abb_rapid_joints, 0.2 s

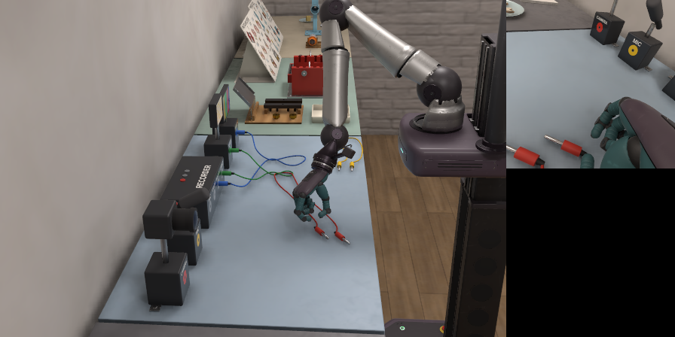R joints 27 60 39 128 -15 -21 -22, 384 187 28, -19 29 -94, 84 55 0, 11, tips 18 28 107, 17 66 108, 7 43 74, -10 40 66, -21 39 59. Torso joints 803. Base. Camera 358 1635 864, 12 -90 -42, -99 -11 -4
MoveAbsJ [26.9,60.4,38.8,128.5,-14.9,-20.6,-22.3], vmax, fine, tool0;
g_MoveTo 11.3;
Set_thumb [17.6,28.2,106.6];
Set_index [17.4,65.8,107.6];
Set_middle [6.7,43.2,74.3];
Set_ring [-9.7,40.2,66.0];
Set_little [-21.3,38.8,59.3];
Set_torso [802.5];
Set_base [0.0,0.0,0.0];

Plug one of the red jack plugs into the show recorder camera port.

MoveAbsJ [22.7,64.4,36.2,127.6,-14.0,-25.3,-23.2], vmax, fine, tool0;
Set_thumb [17.4,27.9,106.3];
Set_index [17.3,66.2,107.6];
Set_middle [6.7,43.1,73.9];
Set_ring [-9.8,40.2,65.9];
Set_little [-21.0,38.8,59.3];
